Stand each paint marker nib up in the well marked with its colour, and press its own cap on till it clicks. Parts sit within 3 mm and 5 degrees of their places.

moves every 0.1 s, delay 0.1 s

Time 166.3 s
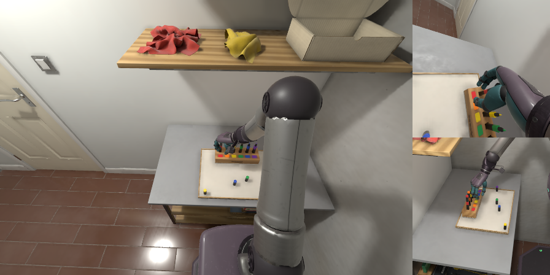C549 R520669376500600500420500560028t515525624i524568625m506568625r490540565l479539559e541544315

R468524438500482501500
R468525439500483500500
R470526442499484500500
R474524450499487500500
R480522461500491500500
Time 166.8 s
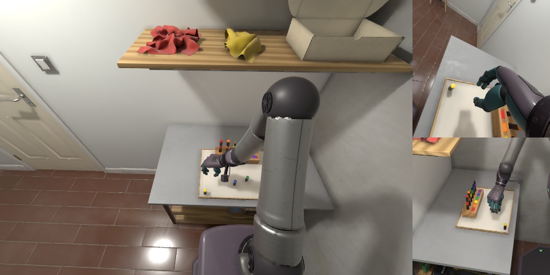C549 R505680349500600500407500536028t515525624i524568625m506568625r490540566l479539559e541545317

R488518475500495500500
R495515487
R499509494
hold
hold
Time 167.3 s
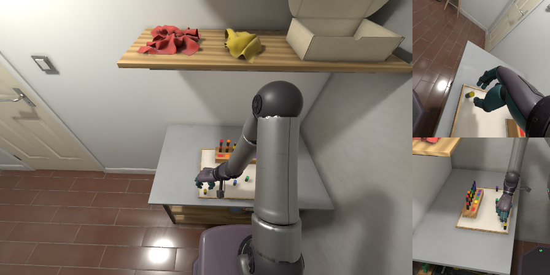C549 R499689338500600500404500528028t515525624i524568625m506568625r490540566l479539559e539551323

R501500499
hold
R501501500
R500509500
R500518501
R500524501
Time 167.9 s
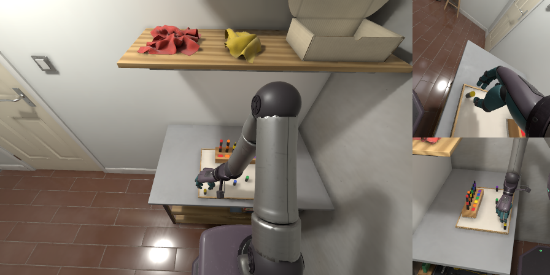C549 R499690339500600500404500528028t515525624i524568625m506568625r490540566l479539559e539552324

R501523500
R501518499
R501512499t500504500i500497500m500496500
R501507499t501505499i500499500m500498499
R501503499t500505500i500497500m500496500
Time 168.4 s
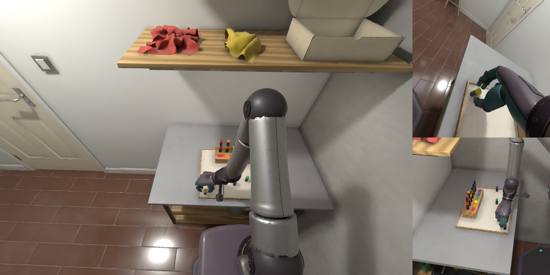C549 R499699339500600500404500528027t515526624i524568625m506567625r490540566l479539559e537560331

R501501499t500504500i500496500m500496500
hold
Rt500503500i500496500m500496500
Rt500504500i500496500m500496500
Rt500504500i500496500m500496500
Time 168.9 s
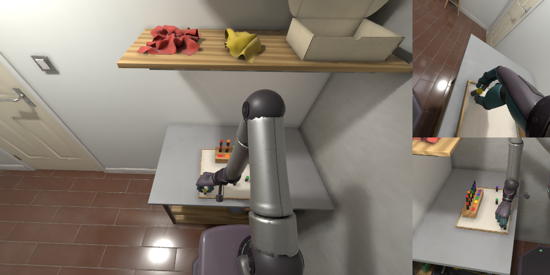C549 R499700339500600500404500528015t515532624i524562625m506562625r490540566l479539559e537561332

Rt500499500i500499500m500496500
Ri500501500m500495500
Rt500504499i499498500m500500499
Rt501511498i499496499m500499499r500500499l500500499
R501498499t501511497i499495499r500500497l501500497
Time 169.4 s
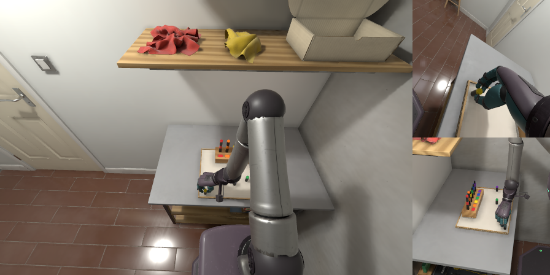C549 R499700339500600500404500528012t515532625i524561626m506557625r490540566l479539559e537561332

R501491500t501508498m500497499
R503482502i499494498m500496498r500500497l501501497
R510471512500502501500t501508498i499493498m500495498r500500497l501500498
R518464523500505501500t501509497m500496498l500500498
R527462536500509500500r499500497l500500498
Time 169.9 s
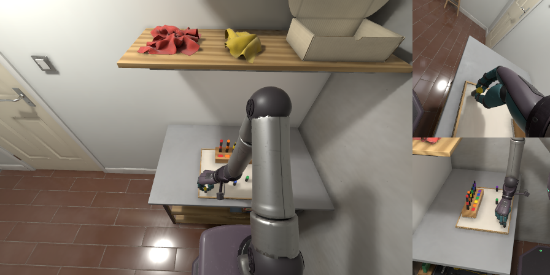C549 R500695340500600500404500529009t515535624i524560626m506557625r491540562l479540556e539556328

R533463543500512500500t501510497l500500498
R536466548500514500500r500501497l500501498
R537468549500514500500
R538470550500515500500
R538470551500515500500r499501498l500501499
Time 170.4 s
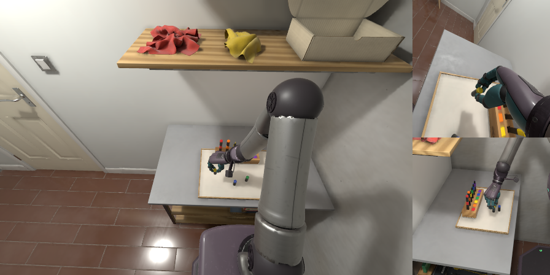C549 R514679360500600500411500545008t515535624i524560626m506557625r490541558l479540553e545546318

R538471551500515500500
R538472551500515500500
R538473550500514500500m500497499r500502499l500501499
R537476549501514500500
R532481543501511500500
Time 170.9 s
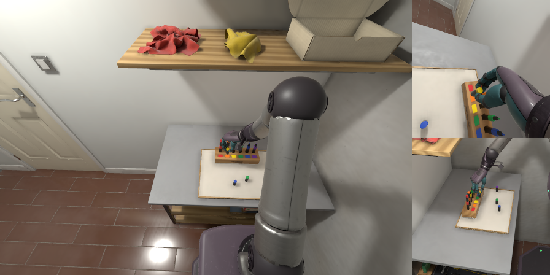C549 R531666383499600499424500564008t515535624i524560626m506557625r490542556l478542551e544544316

R526488535500507500500
R517497523
R510504512500502499500
R504506503
hold
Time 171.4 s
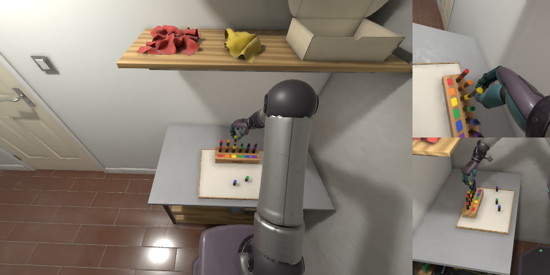C549 R541662398500600499431500572008t515535624i524560626m506557625r490543556l478542551e544549321

R500501499501500500500
hold
hold
R502499498500500504500t501511496i498492497m500496498
R503499498500500507500t501512496
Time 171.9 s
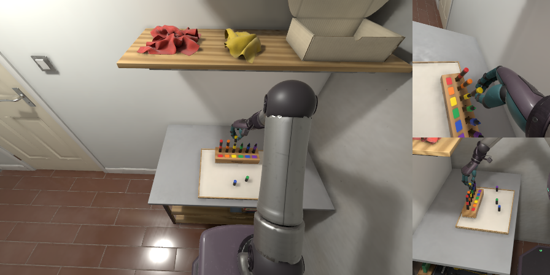C549 R541663398500600500431500573008t515535624i524560626m506557625r490543556l478542551e544549321

R504500498500500507500
R502503499
R501507499
R500512499
R500514499
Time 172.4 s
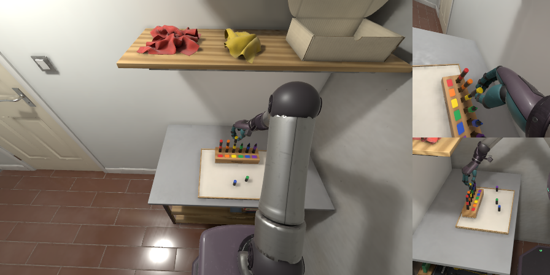C549 R542664398493600500431495573008t515535624i524560625m506557625r490543556l478542551e548551322

R500514499
R500513499
R500512499
R501510499
R501508499e507506504
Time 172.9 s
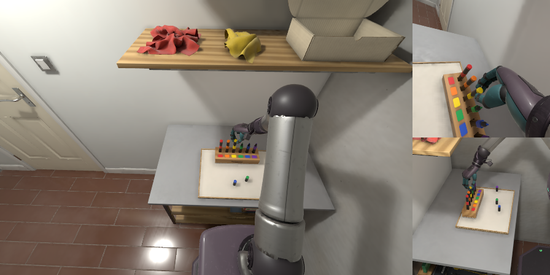C549 R542671398493600500431495573008t515535624i524560625m506557625r490543556l478542551e549554325

R501507499e506505503
R501505499
R500504498t502514495i499491497m499495498
Rt502516495i499490497m499494498
R500500498t502517494i498490496
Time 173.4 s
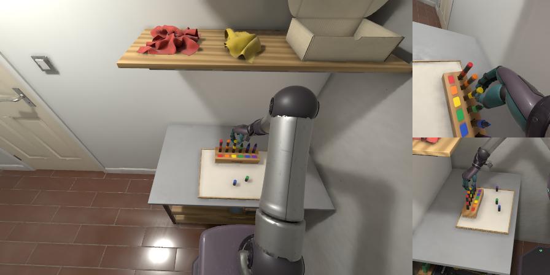C549 R542673398493600500431495573008t515536624i524560625m506557624r490543556l478542551e551555327

R500495498
R500492498i497489496
R500491498
R500493498
R500496499
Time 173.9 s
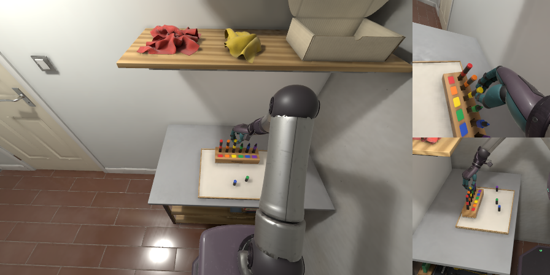C549 R542671398493600500431495573007t515537624i524560625m505557625r490543556l478542551e550554325

hold
hold
hold
R500504499
R500509499
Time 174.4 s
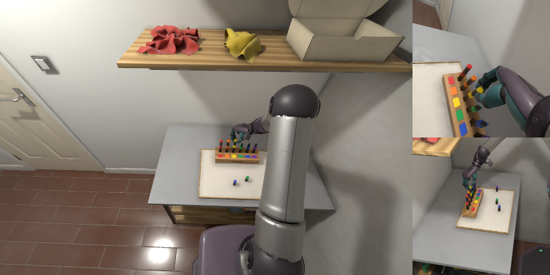C549 R542670398493600500431495573007t515537624i524560625m505557625r490543556l478542551e550554325

hold
Rt502512496i499491497m500496498
Rt501504499i500497499m500498499
Rt500499500i500501500m500501500
R501500499t500497500i499503500m500503500
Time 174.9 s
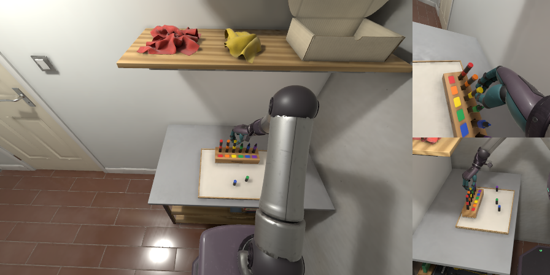C549 R542672398493600500431495573008t515536624i524561625m505557625r490543556l478542551e550555326

Rt500496500i499505500m500505500
hold
Rt500497500i500502500m500504500r500499501l500499501
Rt500498500i500499500r500499502l501498504
R500498499t500498500m501502500r500498506l500499503
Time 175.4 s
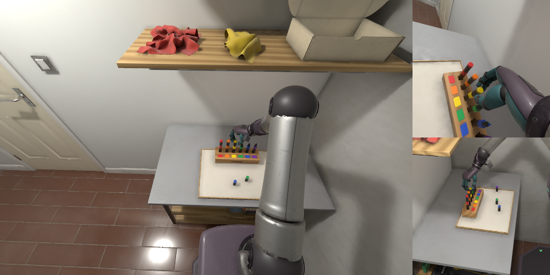C549 R542673398493600500431495573018t515531624i523566625m505563625r490543556l478542551e550555326

R500490498r500499504l501498505
R501481496r500499507l500500503
R506471484r500499505l500500503
R511468470500500499500t500496501i500504500m500504501r500499503l500500502
R518480452500500498500r500500502
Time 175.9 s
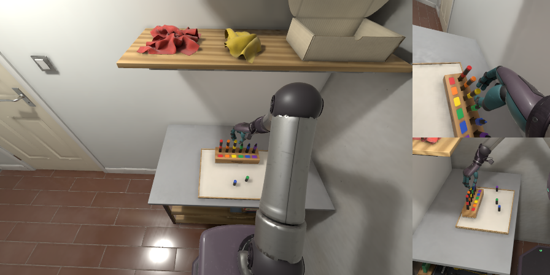C549 R543666395493600500431495572020t515530624i523564625m506564625r490540565l478540557e549551323

R521497441500500498500r500500501
R523516436500500497500m500501500l501500501
R522528438e522496489
R520540444499500497500e526506501
R517546452499500497500l500499501
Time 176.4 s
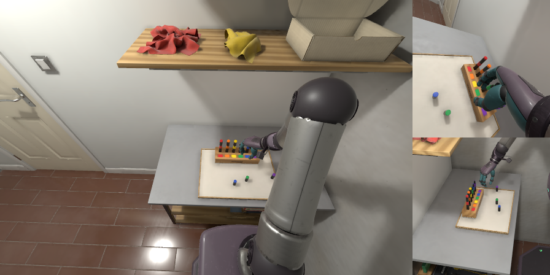C549 R552669370497600501431497573027t514526625i523568625m506568626r490540566l479540559e554542312

R512546465
R507542477
R504531488500499499500
R501521494
R501510498
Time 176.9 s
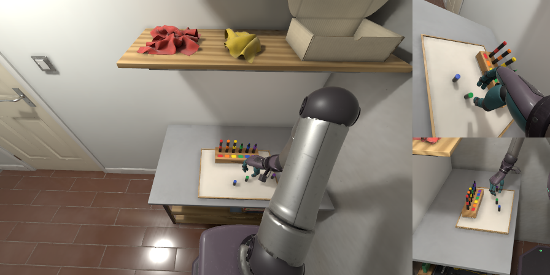C549 R557687357499600500431500572027t514526625i523568625m506568625r490540566l479539560e564551318

R500504499
hold
hold
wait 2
R500509499
R500518499
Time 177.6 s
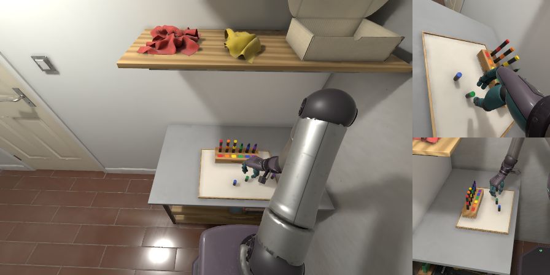C549 R557689357500600500431500572027t514526625i523568625m506568625r490540566l478539560e565553320

R500524499500501500500
R500523500
R499518499
R499513499t501502500i500499500m500499500
R500507499t501507498i500497499m500497499r500500499l500500499
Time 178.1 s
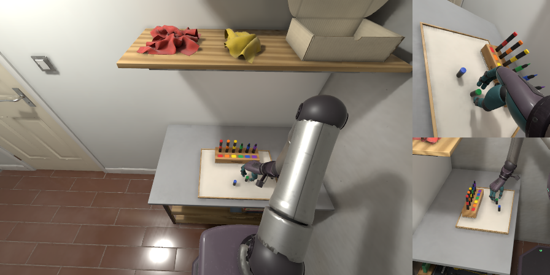C549 R557699357500600500431500573027t514526625i523568625m506568625r490540566l479539560e568561325

R500504499t500506500i500495500m500495500r499500500l501500500
Rt500505500m500495500r500500501
Ri500496500m500496500r500500501
Rt500505500i500495500m500495500
Ri500495500m500495500
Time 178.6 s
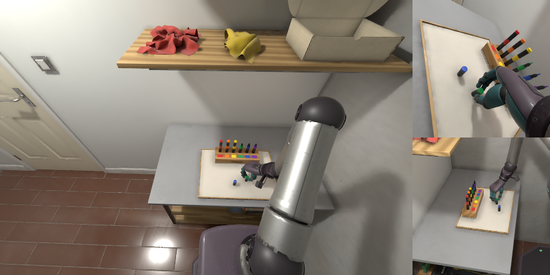C549 R557700357500600500431500573014t515533625i523562625m506562625r490540567l479539560e569562326

Rt500501500i500495500m500495500
Rt500504498i500499499m500499499r500500499
Rt501510497i500498499m500497498r500500498l500501499
Rt502516495i499496498m499495497r500500497l500500497
Rt501516495i499494498m499493497r500500497
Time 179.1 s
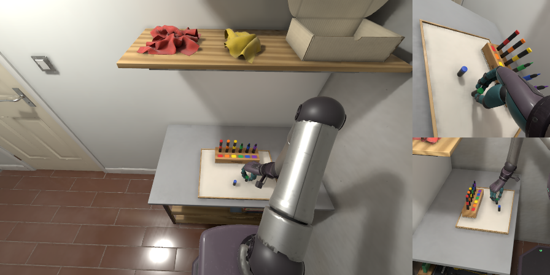C549 R557700357500600500431500573010t515535624i524560625m507560625r490540565l479539559e569562326

R500498499i499493498r500500497l501500497
R500491499t501513496r500500497
R500481501r500500497l501501498
R499468510r500500497l500500498
R497459521
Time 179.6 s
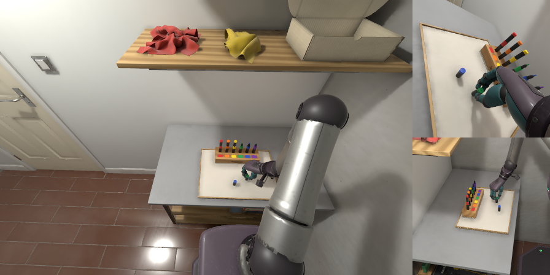C549 R557696358500600500431500573008t515536624i524559625m506560625r490540561l479540555e568560325

R495453534r500501497l500500498
R495453542
R494454548
R493456551r500501499l500501499
R493457552
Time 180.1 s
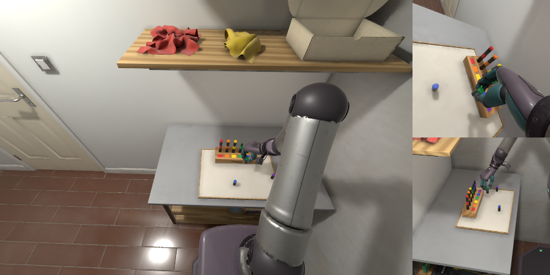C549 R554676375500600500431500573008t515536624i524559625m506560625r490541558l479540552e558549319

R493460551
R494468545r499501499l500501499
R495478537
R497491524501500500500
R499501512
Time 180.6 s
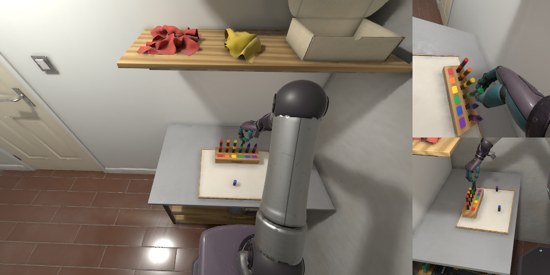C549 R552662396500600500431500573008t515536624i524559625m506560625r490542556l478541551e548548320

R500505504
hold
hold
hold
R501501497501500502500t501515494i498492497m500492496r500501499
R502502495503500504500t501517494i498491497m500491496
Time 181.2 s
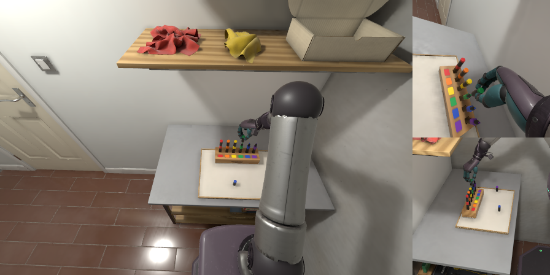C549 R551663398500600500431500573008t515536624i524559625m506560625r490542556l478541551e548550322

R502503495m500490496
R501504497
R500508499t501518494
R500512499
R501514499e507508506
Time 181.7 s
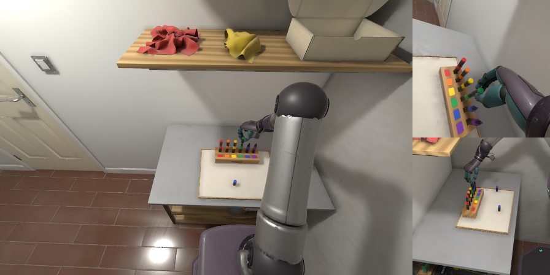C549 R551665397496600503431495572008t515536624i524558625m506559625r490543556l478541551e551551322

R501514499
R501513499
R500512499
R500510499
R500508499
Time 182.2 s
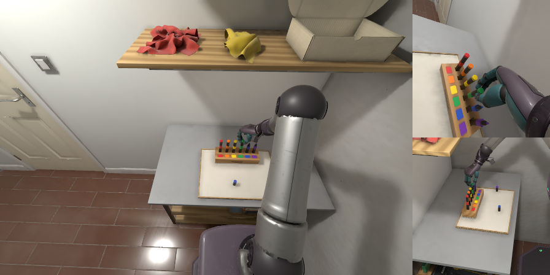C549 R552671397496600503431496573008t515536624i524559625m506559625r490543556l478541551e553554325

R500506499
R500506499
hold
hold
R500501498
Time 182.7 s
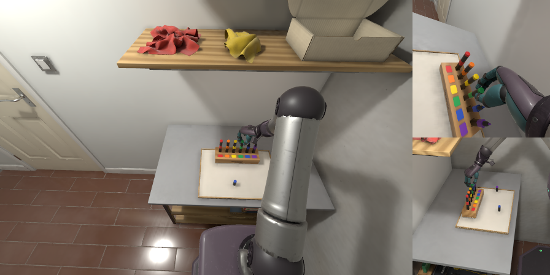C549 R552673398496600503431495573007t515536624i524558625m506559625r490543556l478541551e554555326

R500497497
R500494497
R500493498
R501493499
hold
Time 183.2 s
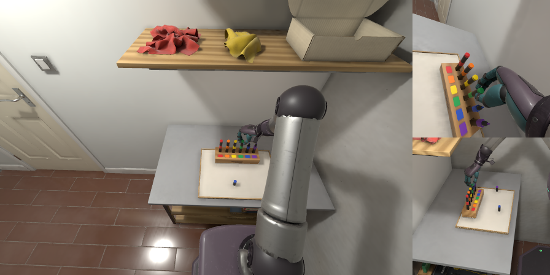C549 R551671397496600503431495573008t515536624i524558625m506559625r490543556l478541551e553554325

hold
R500499499
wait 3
R500503499
R500507499
hold
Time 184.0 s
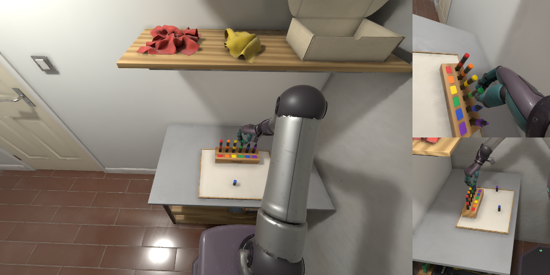C549 R552671397496600503431495573008t515536624i524558625m506559625r490543556l478541551e553554325

Rt501513496i498493498m500493497
Rt500505499i499498499m500497499
Rt500499500i500501500m500501500
Rt500497500i500503500m500503500
Rt500496500i500505500m500505500
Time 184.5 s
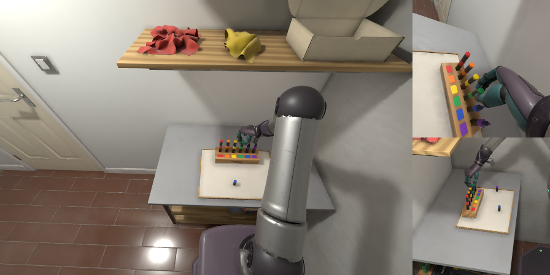C549 R552672397496600503431495573011t515534625i524560625m506560626r490543556l478541551e553555325

Rt500494500i500506500m500506500r500498504l500500503
Ri500504500m500504500r500499504l500499503
Rt500498500i500501500m500501500r500498507l501498506
R501498499m500499500l501499503
R501490499i500499500r500500504l500500503
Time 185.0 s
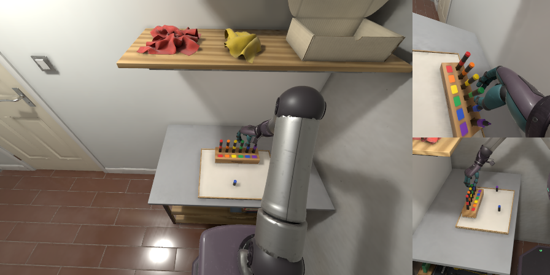C549 R551673397496600503431495573022t515529625i524565625m506566625r490541562l478540556e554555325

R500480496r500500502l500500502
R495471482r500500502
R490468465t500497500i500503500m500503500r500500502
R485480447499500499500l501500501
R482497435i500503500r500500501e497472466
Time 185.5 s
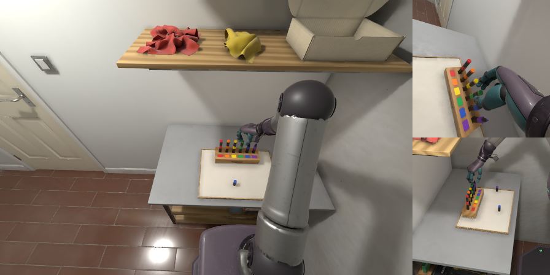C549 R550663389497600503431495573024t515527625i524566625m506567625r490540566l478540558e551548319

R481515431498500498500e503482475
R482527432l500499501
R484538438498499499500
R486546445498499499500
R490547459
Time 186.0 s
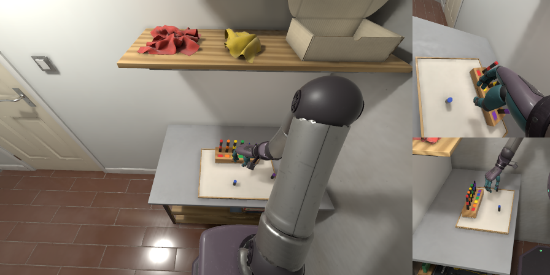C549 R542673361499600501431498573027t515526625i524568625m506568626r490540566l479539560e553540309

R494543473499500499500
R497532486
R498522493
R499511497
hold
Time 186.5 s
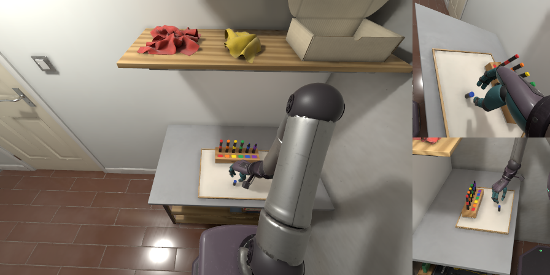C549 R539688351500600500431500573027t515526625i524568625m506568626r490540566l479539560e557550320

hold
hold
R501509500
R501518500
R500524500
R500523500
